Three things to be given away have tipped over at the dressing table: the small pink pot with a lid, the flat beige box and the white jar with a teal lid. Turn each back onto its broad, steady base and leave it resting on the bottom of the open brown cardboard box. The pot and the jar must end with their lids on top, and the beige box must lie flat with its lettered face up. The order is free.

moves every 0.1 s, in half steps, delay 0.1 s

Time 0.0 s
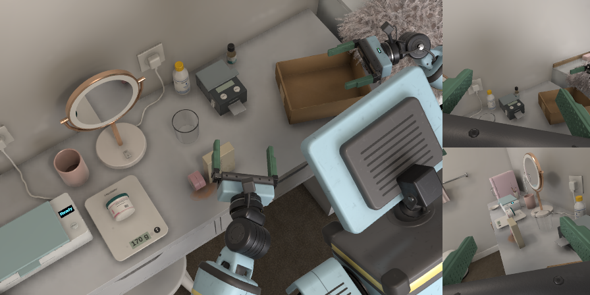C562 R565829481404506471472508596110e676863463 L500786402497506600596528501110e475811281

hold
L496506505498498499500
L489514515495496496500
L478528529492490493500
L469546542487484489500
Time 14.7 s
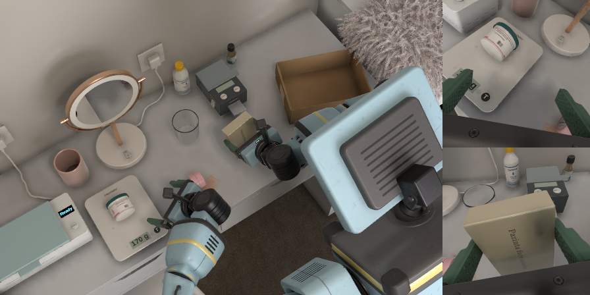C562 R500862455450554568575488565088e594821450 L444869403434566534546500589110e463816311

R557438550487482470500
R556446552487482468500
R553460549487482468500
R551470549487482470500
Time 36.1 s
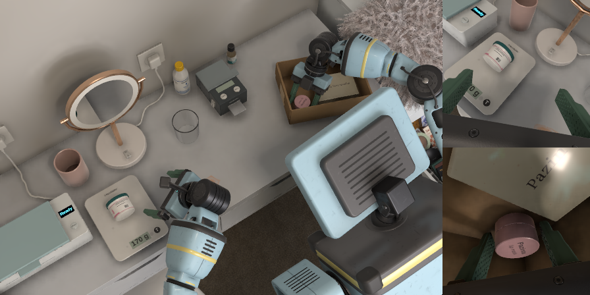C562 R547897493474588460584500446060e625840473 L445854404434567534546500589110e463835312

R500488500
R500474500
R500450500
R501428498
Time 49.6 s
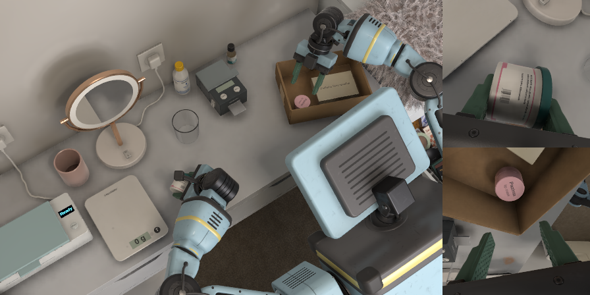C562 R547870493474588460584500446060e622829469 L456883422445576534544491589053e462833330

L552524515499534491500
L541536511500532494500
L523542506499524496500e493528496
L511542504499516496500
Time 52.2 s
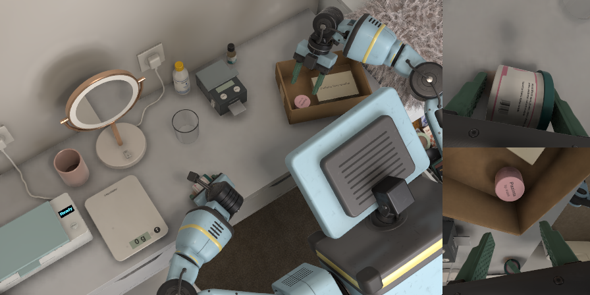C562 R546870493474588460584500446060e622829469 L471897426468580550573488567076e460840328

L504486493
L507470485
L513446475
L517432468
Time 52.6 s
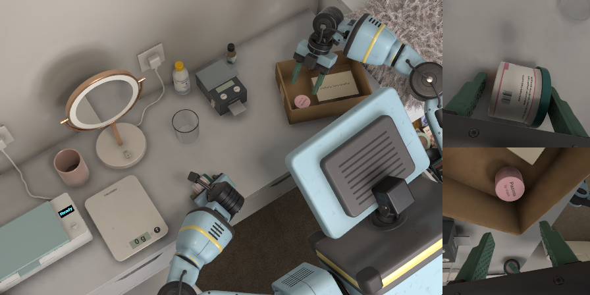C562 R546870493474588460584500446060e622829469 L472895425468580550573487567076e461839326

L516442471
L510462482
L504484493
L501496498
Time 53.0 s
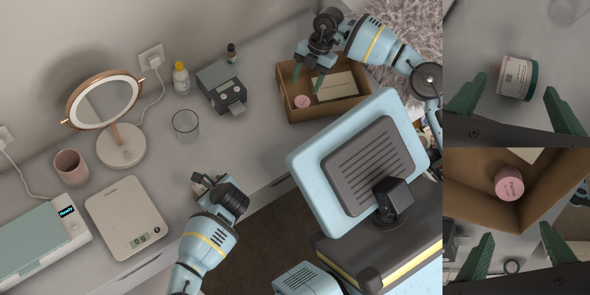C562 R547870493474588460584500446060e623829469 L475881419468580551573487567076e462835320

hold
hold
R490496491497500501540 L487500487500494500500
R476492477494502504540 L474500470500490500500
R458488461494506506535 L457500446500482500500
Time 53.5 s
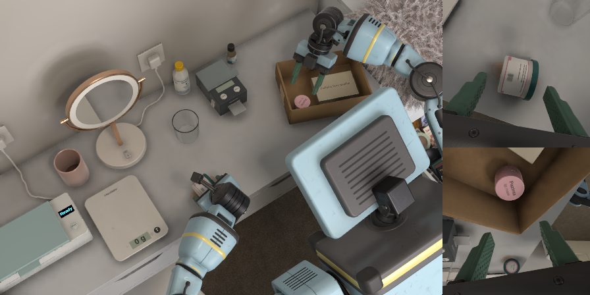C562 R546870493474588460584500446061e622829469 L475881418468580550573487567076e462835319

R442484445491508510500 L440500426500476500500
R430484433488510511500e480490489 L433500417500472500500
R421490426486510510500e473494487 L430500414500470500500
R418498422488510511500e472500489 L428500411500470500500
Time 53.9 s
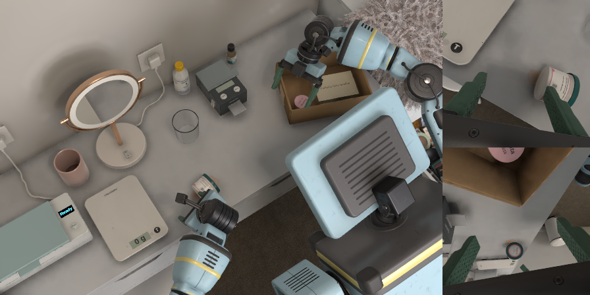C562 R536867483467584456581501442102e619828467 L464881405461580545562487577076e463843305

R418508422487510513500e472506491 L428500411498470499500
R421516426487510513500 L431500416497472501500
R423524428488510511500 L435500422499474502500
R423532428488508511500 L450500439499478502500
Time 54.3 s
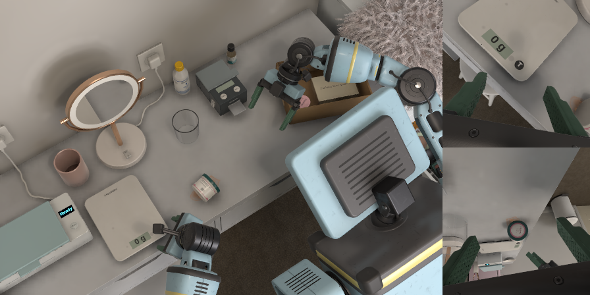C562 R518867466457576451577502436102e613829465 L448881385452580535543487589076e467856290

R425540429488508511500 L467500460499486502500
R427548434488510511500 L483500480
R430552437488510511500 L496500494500498500500
R439552442488508511500
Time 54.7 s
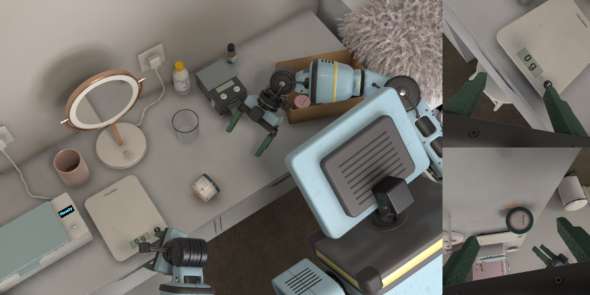C562 R501875450448568448572501431102e603836462 L439881373447580528531487594076e470862285

R449548451491508510500
R463536465494506506500
R476522477497504503500
R488510492
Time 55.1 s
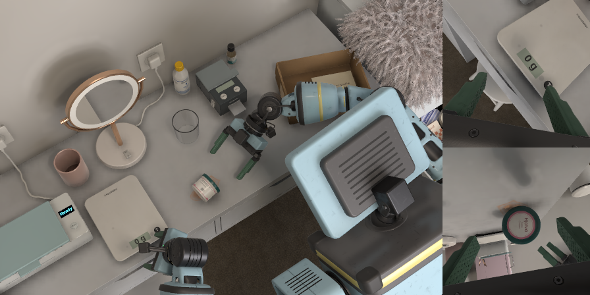C562 R487886437440559446567500426102e596844459 L439881373447580528530487594076e470862285

hold
hold
hold
R500500500
Re501514504
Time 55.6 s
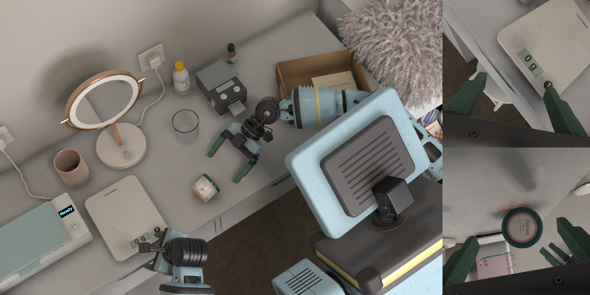C562 R486887436440559446567500425102e595845459 L439881373447580528530487594076e470862285

Re504524508
Re502526507
Re503524505
R494502492
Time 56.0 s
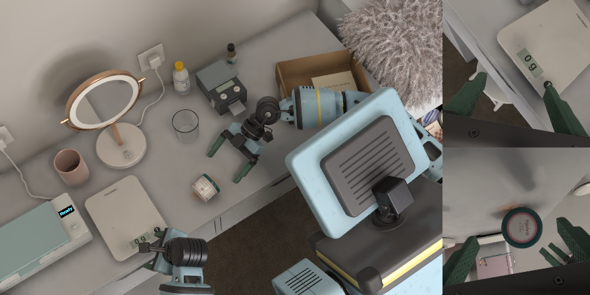C562 R486887436440559446567500425102e596849460 L439881373447580528530487594076e470862285

R489502484e489516494 L500500500
R478508472500502500500e484512486
R466512462
R463514460499502502500
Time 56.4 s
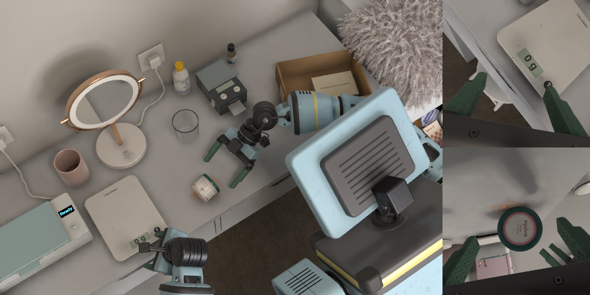C562 R482889431439559447566500425102e593853459 L439881373447580528530487594076e470862285

R463520465
R473518474
R483510482
R490504491
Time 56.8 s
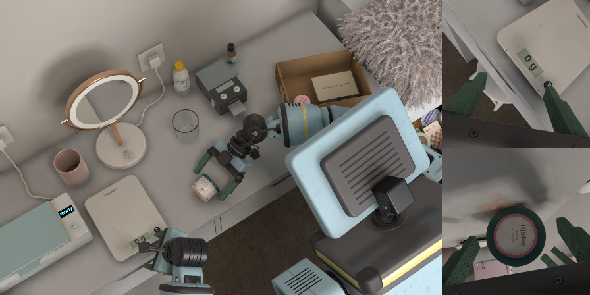C562 R475892424438558447565500424102e586855452 L439881373447580528530487594076e470861285

hold
hold
R500500500500500500460
R500500500500500500460
R500500500500500500460
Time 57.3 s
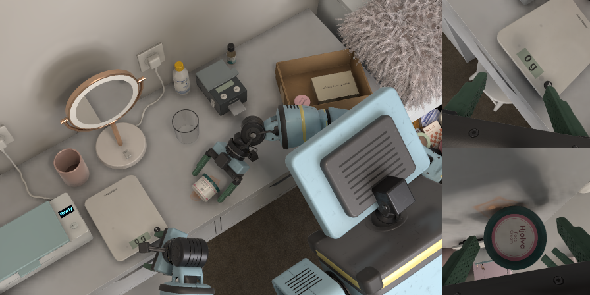C562 R474893424438558447565500424102e585856451 L439881373447580528530487594076e470861285

R500500500500500500460
R500500500500500500460
R500500500500500500490
R500500500500500500490
R500500500500500500490
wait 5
Re499512502
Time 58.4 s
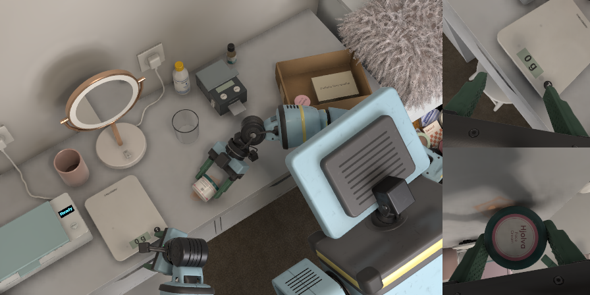C562 R474893424438558447565500424070e585856450 L439881373447580528530487594076e470861285

Re501524503
Re501528503
Re500528500
Re499530497
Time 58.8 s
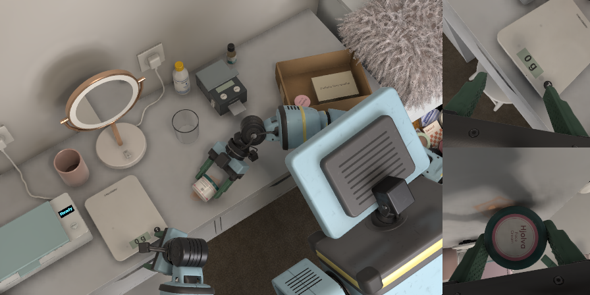C562 R474893424438558447565500424070e585860451 L439881373447580528530487594076e470862285

R500498500e499526497
R501490498502498501500e497510497
R501478498504496499500
R506458502510492501500
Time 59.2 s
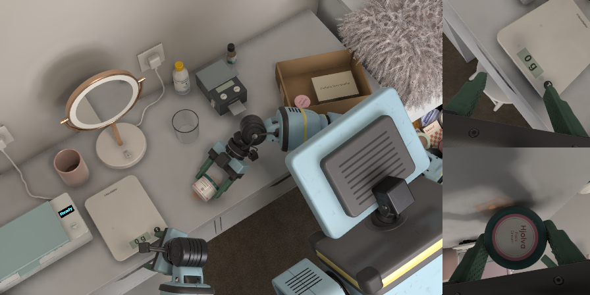C562 R474892424439559447566501425070e585864450 L439881373447580528530487594076e470862285

R515446507515486501500
R533442515520480502500
R551444523525476502500
R571450534527474502500
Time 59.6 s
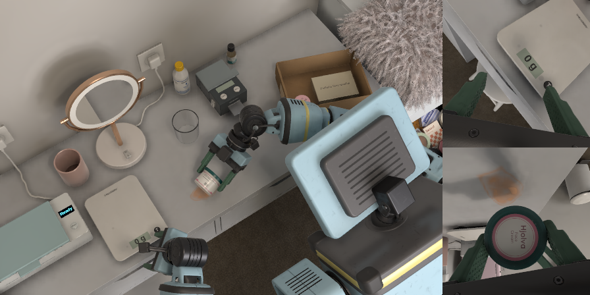C562 R478881425444564448573509433070e586856451 L438881373447580528530487594076e470861285

R584458538528474503500
R589462542529474501500
R587464541527472501500
R582468544527472501500
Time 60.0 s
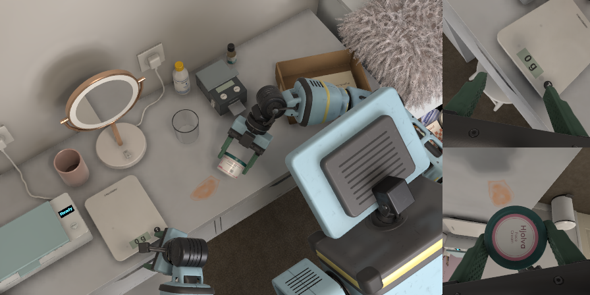C562 R493873432451573452583522449070e597848461 L439881373447580528530487594076e470861285

R575472548527474501500
R568476550527474501500
R561480552527474502500
R558480553527474502500
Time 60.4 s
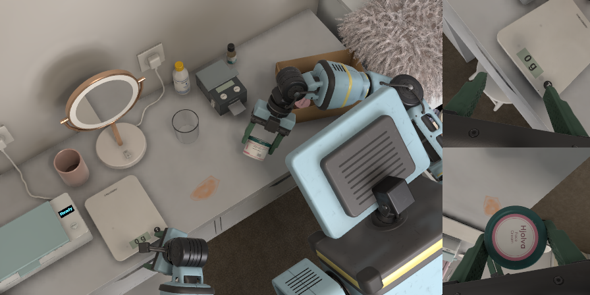C562 R511866442459582460591532473070e608842467 L439881373447580528530487594076e470861285

R558480553527474501500
R554484554529474501500
R549486556529474501500
R543490561527474501500
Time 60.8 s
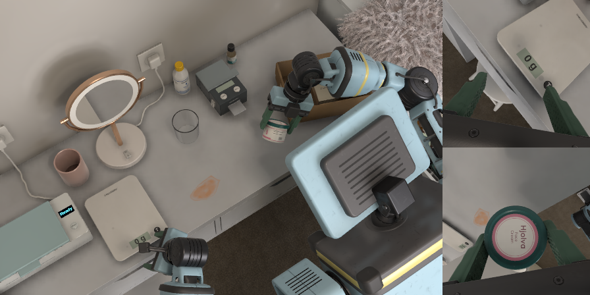C562 R525861455465590473593537502070e617837470 L439881373447580528530487594076e470861285

R539492566527474502500
R536496564527474502500
R534496564528476503500
R531496565529476501500
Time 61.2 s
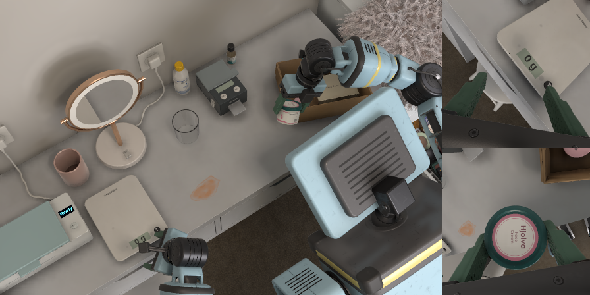C562 R534860469468594486589535529070e623836472 L439881373447580528530487594076e470861285

R529498566527474501500
R520502566527474502500
R516504566528476503500
R512506565529476501500
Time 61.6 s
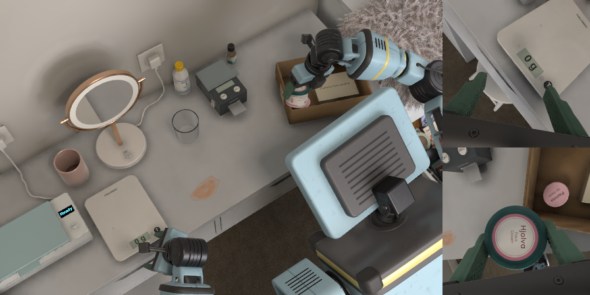C562 R540860484468595500581527552070e629835473 L439881373447580528530487594076e470861285

R508506564529474501500
R507508563528474503500
R507508563527474502500
R506508559525476502500
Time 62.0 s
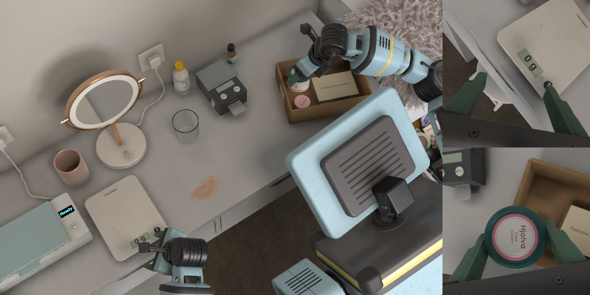C562 R542861498465593514568514572070e632837474 L439881373447580528530487594076e470861285

R505506554525480502500
R504504539518484502500
R503502524510490501500
R501500511506496502500
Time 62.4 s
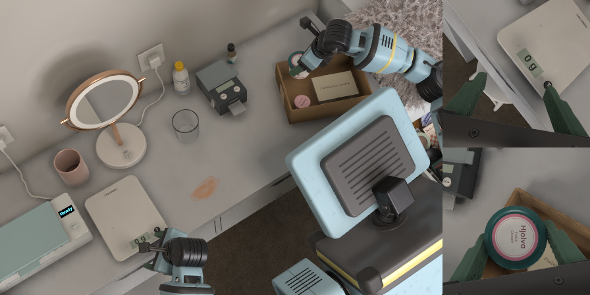C562 R543863510461589524555502583070e635839475 L439881373447580528530487594076e470861285

hold
R500498500500500500500
hold
hold
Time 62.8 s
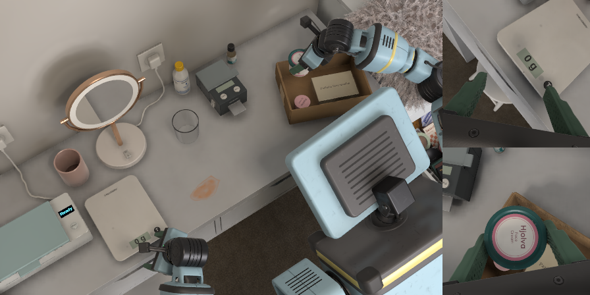C562 R544863511460588526554500584070e635839476 L439881373447580528530487594076e470861285

hold
Re502494501
Re506478494
Re507466492
Re508464490
